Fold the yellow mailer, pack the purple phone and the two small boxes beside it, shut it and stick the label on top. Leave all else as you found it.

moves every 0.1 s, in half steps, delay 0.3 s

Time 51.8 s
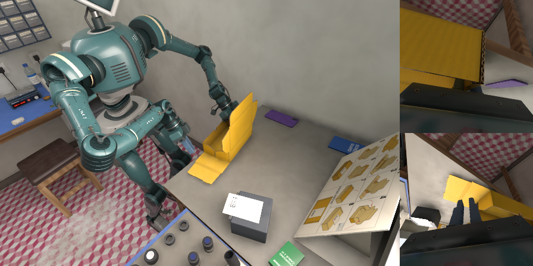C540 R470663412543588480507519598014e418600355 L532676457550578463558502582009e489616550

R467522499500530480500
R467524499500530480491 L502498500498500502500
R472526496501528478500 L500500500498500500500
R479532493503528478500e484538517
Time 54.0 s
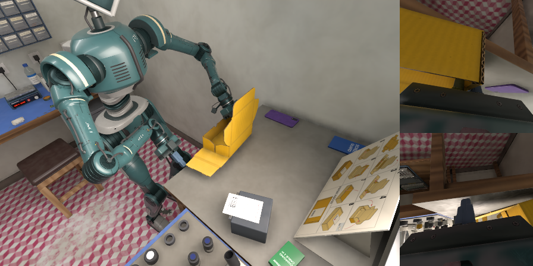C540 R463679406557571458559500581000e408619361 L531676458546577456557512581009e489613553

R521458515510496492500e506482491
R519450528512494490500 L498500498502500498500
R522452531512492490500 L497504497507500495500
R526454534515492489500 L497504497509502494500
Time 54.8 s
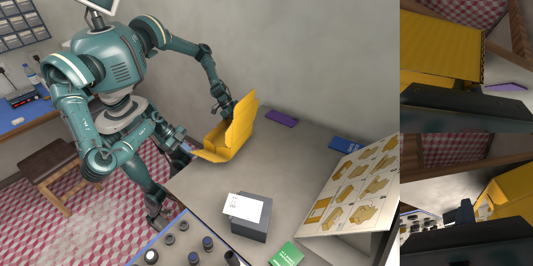C540 R475664413567569473552482584000e411614358 L531676457549578461557506582009e489615551

R540480531526488495510
R546486504523490509507 L500500500
R550490478520492523510
R550492466517494528500
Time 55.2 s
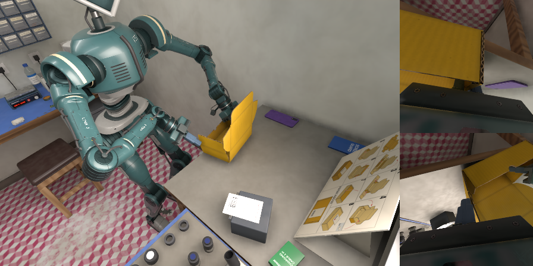C540 R483658421574567490543464583000e412611357 L531677457551578464557501582009e489616549

R548492465517496528509e517446485
R543496472517496526500e520454492
R538498484516494522510e522468501
R527504498511496517500
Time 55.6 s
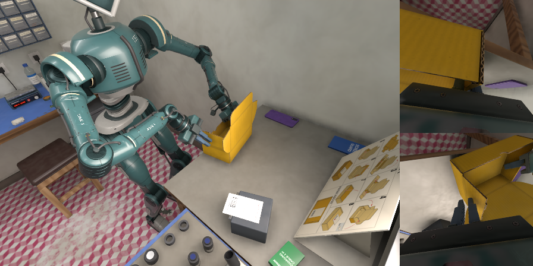C540 R493656415560580504546462580016e415601354 L531677457551578464557500582009e489616549

R519506506508498512511
R512512513509498508500
R512514513507498506511
R510518512505498505500
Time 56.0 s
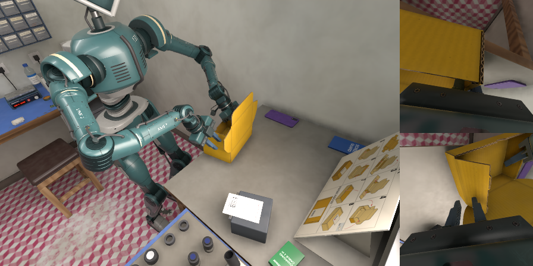C540 R499657413548587513549461578035e419597355 L531677458551578465556500583009e489616549

R508520512503500505511
R503526507499500506500
R501532506495502505500
R502536509485506505500
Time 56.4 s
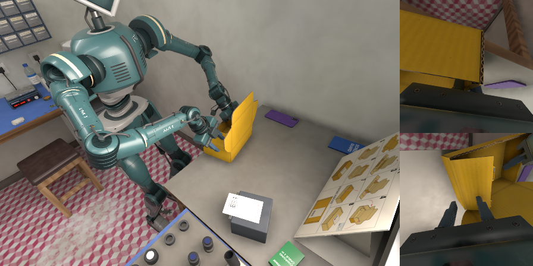C540 R502660416544588517549460577054e422598357 L531677458551578464557500582009e489616549

R504536509474508507495
R506532509468510507500e548500545
R507526508467510503494
R503524503468508497500
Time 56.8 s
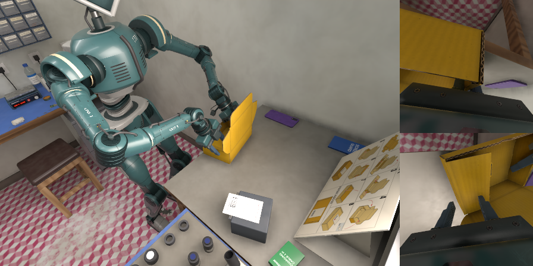C540 R503666417541591506553470579054e427600362 L531677457551578464557500582009e489616549

R498528500467506491493
R495530497468504485500
R495532497473502484490
R493526494478500487500
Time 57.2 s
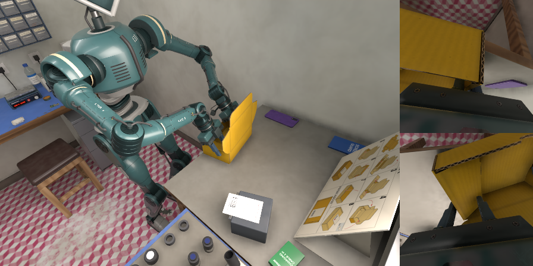C540 R503671418542589481559489580041e435602372 L531677458551578465557500582009e489616549

R493518496483500492490
R491512492490500498490
R490508492494500499490
R486508489496500501490e497496493
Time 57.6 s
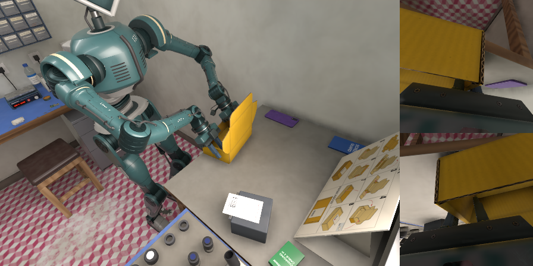C540 R502676416550579465559498581027e437605376 L531677457551578464557500582009e489616549

R486508487497500503490
R490508490
R491508492497502503491
R493508492497502503492
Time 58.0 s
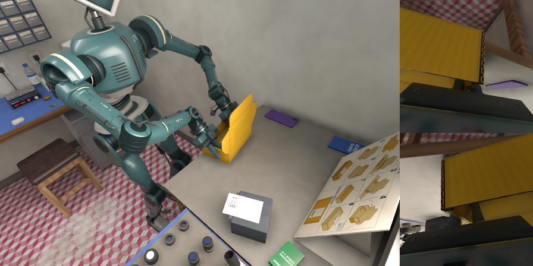C540 R501675415553577464558498581018e436605375 L531677457551578464558500582009e489616549

R495508495499500506494
R497508497499500504495
R497508497499500504495
hold
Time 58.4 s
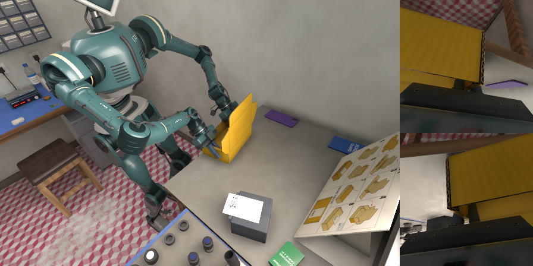C540 R500675415552577463559499581010e436605375 L531677457551578464558500582009e489616549

hold
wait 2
R497508497500500502510
R497508497500500502506
hold
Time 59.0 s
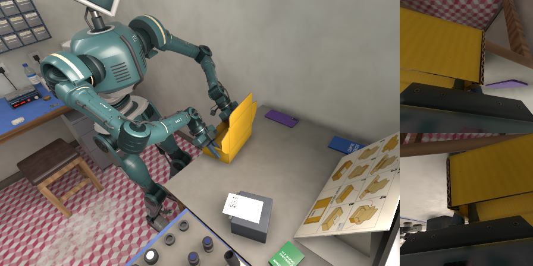C540 R500675415552577463559499581009e436605375 L531677457551578464558500582009e489616549

hold
R498506500
R498516500
R498524500
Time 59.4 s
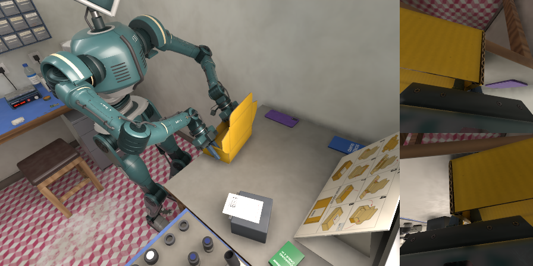C540 R500676414551577463559500581015e436605375 L531677457551578464558500582009e489616549

R498528500
R498528498
hold
R498514498
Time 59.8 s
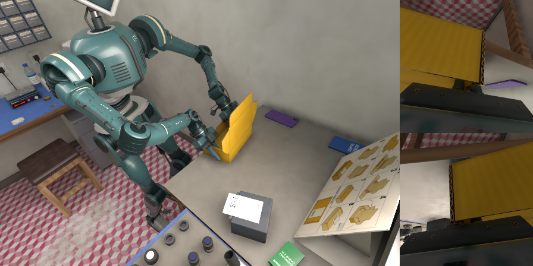C540 R500678415551578463559499581015e436606376 L531677458551578465557500582009e489616549

R502494500
R504484501497500497485e508488502
R504484501497500495500
R502492500
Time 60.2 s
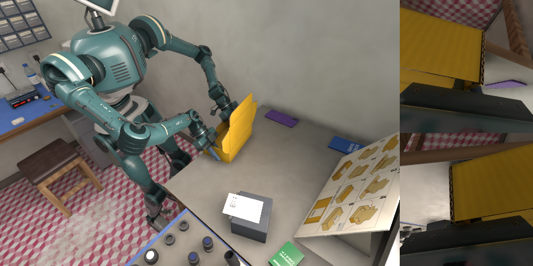C540 R500679415549579464559500581015e435606376 L531677457551578464558500582009e489616549

hold
hold
hold
R507494487 L502498488
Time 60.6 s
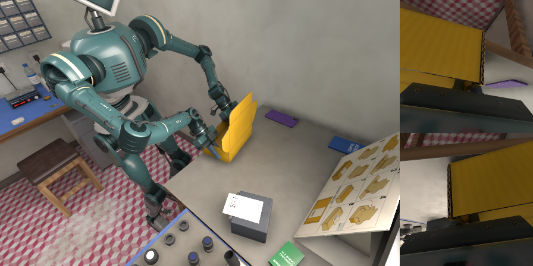C540 R500677415550578464559500581009e436605376 L531677457551577463558501582009e489616550

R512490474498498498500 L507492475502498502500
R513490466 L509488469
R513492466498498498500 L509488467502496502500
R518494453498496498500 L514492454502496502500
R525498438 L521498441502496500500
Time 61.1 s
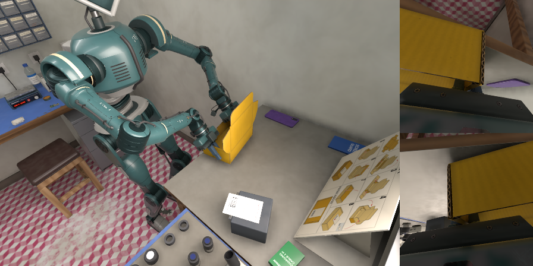C540 R502676411551578464558500581009e435603373 L532676454552577463557501582009e490617546

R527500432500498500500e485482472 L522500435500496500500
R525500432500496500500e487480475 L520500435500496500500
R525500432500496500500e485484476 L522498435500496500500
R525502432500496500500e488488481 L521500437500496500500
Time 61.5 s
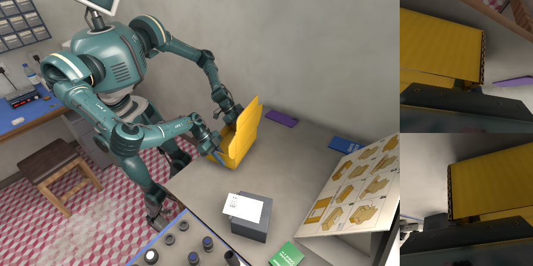C540 R506675400552578465556500583012e432600367 L536675443552578466555500584009e493620533

R523508441 L518508444
R518512453500498500510 L516512454500498498510
R510508473498500500508 L507508475500498498508
R502502490 L502502492
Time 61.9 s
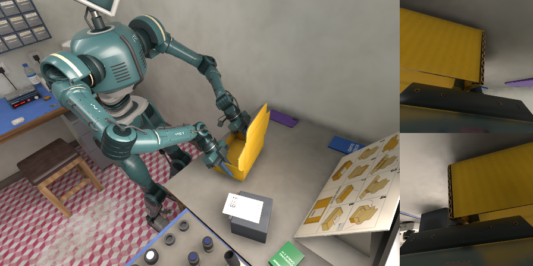C540 R512675385553578467554499584009e429598363 L540675429553578467552500585009e494622519

R500500500500500500500
hold
hold
R498496500 L498496502
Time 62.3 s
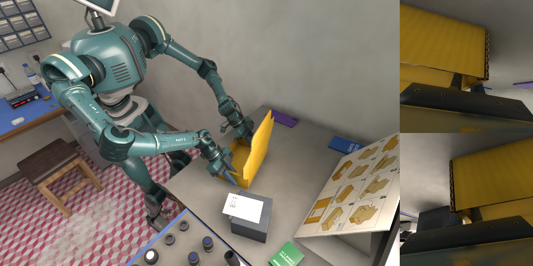C540 R514676381553578466553500585017e429598363 L542676425554578468552500586017e494622515

R491470504 L492470507e510486512
R485444511 L486442509e516478522
R481430512 L481430512
R481430510500502502504 L485430515500500502504
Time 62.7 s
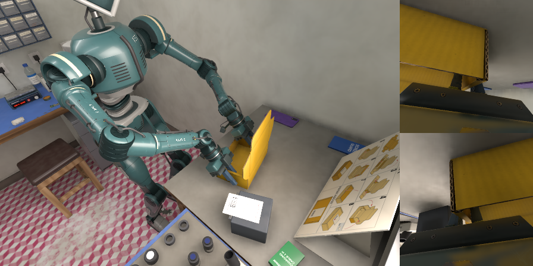C540 R513675381553578467553500585017e428597361 L541675425554578468552500586017e494621516

R485428493501502504500e487456477 L503432523503504505500
R488430477505504507516e481448474 L523434536505506507513
R490440469507504508500e482456478 L534442542506506509500
R490452469505504507515 L536454544506506509516
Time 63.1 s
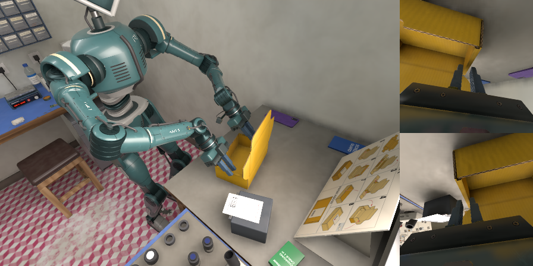C540 R509660383553578467553500585021e425588356 L538660428553578467552500585021e498616521

R489458467504504509500 L537462549506508509500
R489458465506504509515 L540462553508508510516
R490460461507504508500 L545464559508508510500
R490462459507504508516 L546468561508508510516
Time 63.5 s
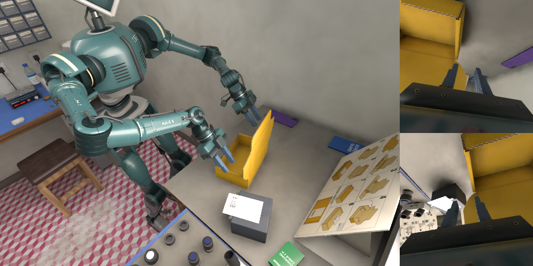C540 R507648376548582468556500583045e421580352 L545649437546583469556500583045e502608529

R491462457506504509500 L549470566508508510500
R491464455506506509515 L553470568510508510515
R491464453507506508500e486476491 L555474569510508510500e504482509
R493466454507504508515 L557474569508508510511e507466514
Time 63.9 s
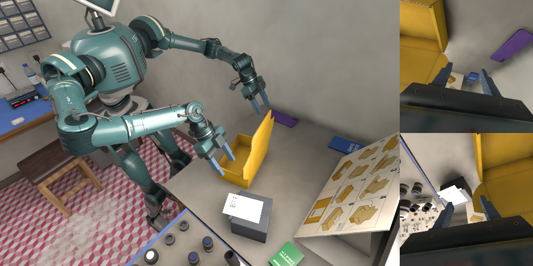C540 R505639368541586471558499581070e416575349 L554641450537588471562500579070e503601535

R496468452506504509500 L555476571508508510500
R496468452506504509515 L558472572509508508500
R497468454505504507500 L560474572510508508500
R500470453505506507500 L557474567510508508500
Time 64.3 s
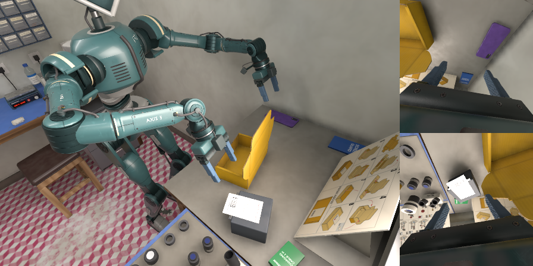C540 R503632358535590474561499579093e413571347 L566635465528593475566500575090e505595538

R505462440508506510500 L536484542
R508454432510506510500
R505468456 L500500500
R501490486502502502500
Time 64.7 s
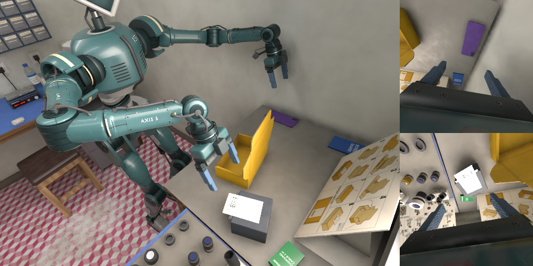C540 R503625347528593477564500577105e414569347 L578629480520596479571500571090e507589535

hold
R500500500
hold
hold
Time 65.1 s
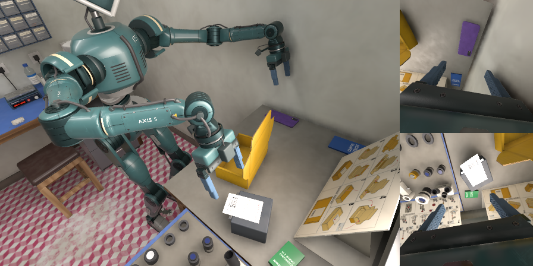C540 R504619339523595480566500575105e415567348 L578629481520596480571500570090e507589535

L502500500
R498500498
hold
hold
hold
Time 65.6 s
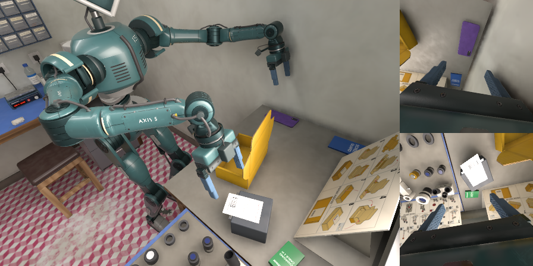C540 R504619339523595480566500575105e415567348 L579629481520596480571500571090e507589535

R500504500 L500502498
R500514500e500508500 L500514498e500510498
R500530500e500522500 L500528500e500524500
R502542500e500534500 L502542502e500536500
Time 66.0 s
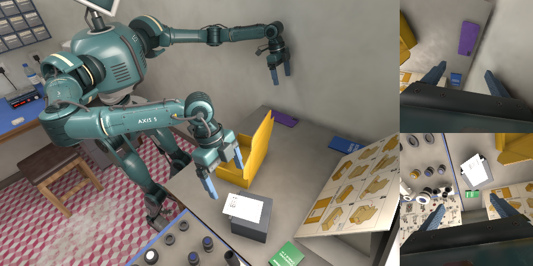C540 R503619339523595480566500575105e415567348 L579629480520596480571500571090e507589535

R502542502e500538500 L502544500e500538500
R500538500e500538500 L500540500e500538500
R500536500e500536500 L500536500e500536500
R500534500e500534500 L500534500e500534500
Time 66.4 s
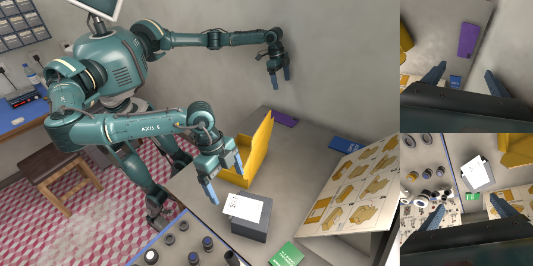C540 R504627339523595480566500575105e415574348 L579638481520596480571500571090e507596535

R500534500e500534500 L500534500e500534500
R500532500e500534500 L498532500e500534500
R500532500e500532500 L500532500e500532500
R500532500e500532500 L500532500e500532500
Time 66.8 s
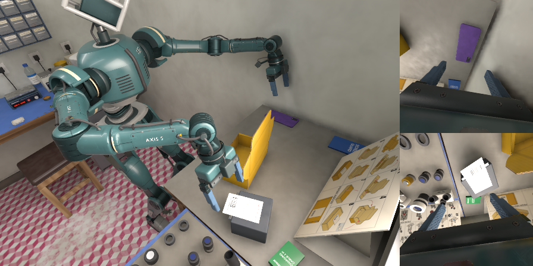C540 R504635339523595480566500575105e415582348 L579645480520596480571500571090e507604535

R500530500e500532500 L500530500e502532500
R500538500e500538500 L500538500e500538500
R500538500e500538500 L500538500e500538500
R500536500e500536500 L500536500e500536500
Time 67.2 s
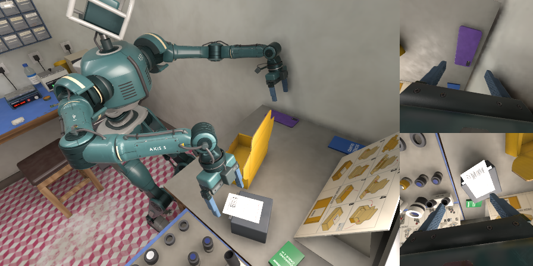C540 R504642339523595480566500575105e415589348 L579652480520596480571500571090e507611535

R500526500e500532500 L500526500e502532500
R500514500e500522500 L500514500e502522498
hold
L500498500
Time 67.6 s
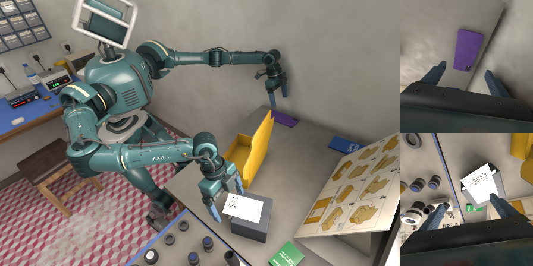C540 R503650339523595480566500575105e415597348 L579660480520596480571500571090e507619535

hold
hold
L506536491
L510570482
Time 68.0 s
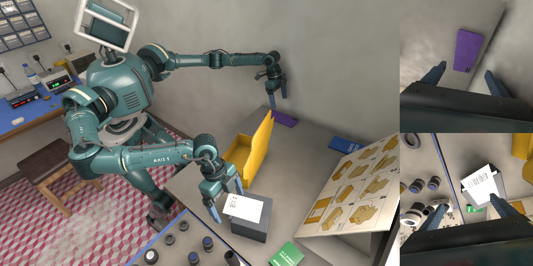C540 R504650339523595480566500575105e415598348 L579660481520596480571500571090e507620535

R500502500 L512578480500502500500
L512566484
L509556488
L508544490
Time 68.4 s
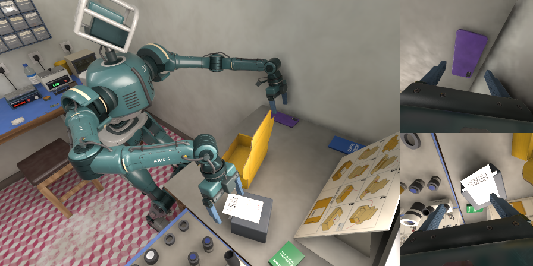C540 R504650339523595480566500575105e415598348 L581671478520596479571500570090e507624531

L505526495
hold
hold
L502500500500500500496
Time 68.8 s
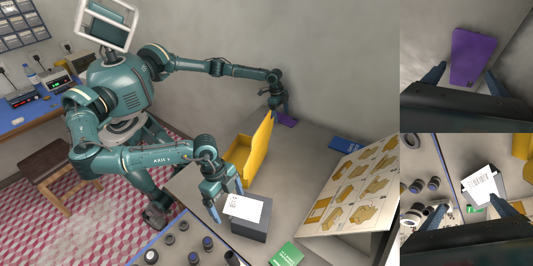C540 R503650339523595480566500575105e415598348 L582681475520596479572500570090e507627526

hold
L500500500500500500496
hold
L500500500500500500496
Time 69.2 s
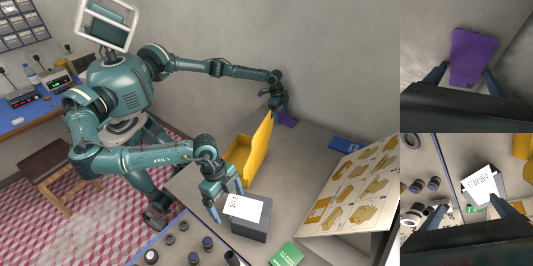C540 R503650339523595480566500575105e415598348 L582681475520596479571500570086e507627526

hold
L500500500500500500496
hold
L500500500500500500496
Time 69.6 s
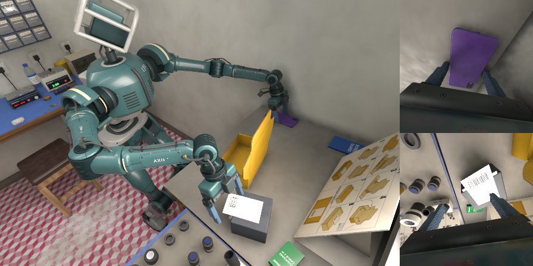C540 R503650339523595480566500575105e415598348 L582681475520596479571500570078e507627526

hold
L498494500
L491462496500506500500
L482424490500514500500
L466410485500520500500
L452418477500526500500
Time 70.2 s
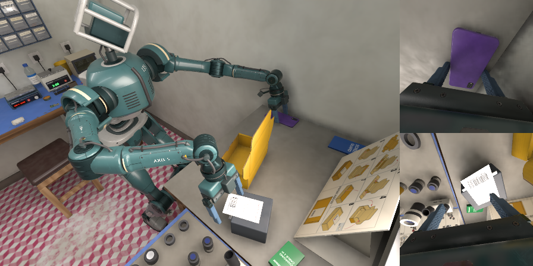C540 R503650339523595480566500575105e415598348 L582680475520596479572500570074e507626527

L439434471500530502500e498482528
L430444465500532502500e499482524
L422456461500534500500
L419464456500536500500
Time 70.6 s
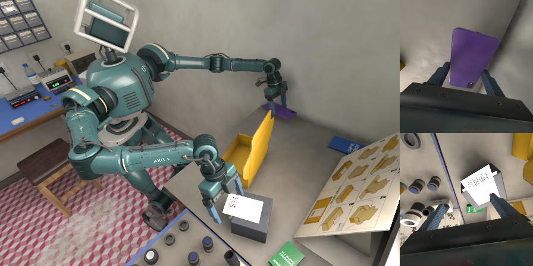C540 R503650339523595480566500575105e415598348 L574662471517596476582500557074e507622533

L422474453500536502500
L423482447500536502500
L424488443500536502500
L427494442500536502500
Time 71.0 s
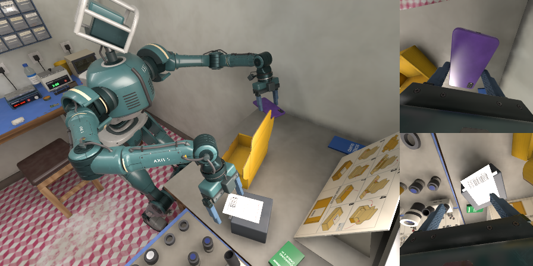C540 R503650339523595480566500575105e415598348 L557653463510596473594499534074e507620535

L429498438498536500500
L434502435498536500500
L439506430500536500500
L445510423500536500500
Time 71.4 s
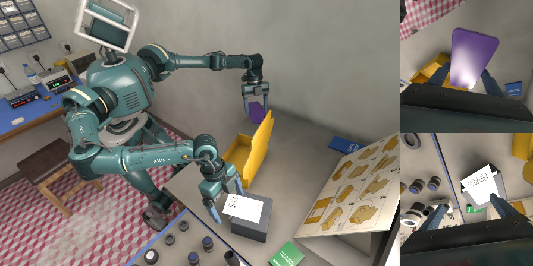C540 R503650339523595480566500575105e415598348 L541651451502596471600500508074e508622530

L451510420500534500500e504496433
L459512416500534500500
L469514414500532500500
L476518409498532500500
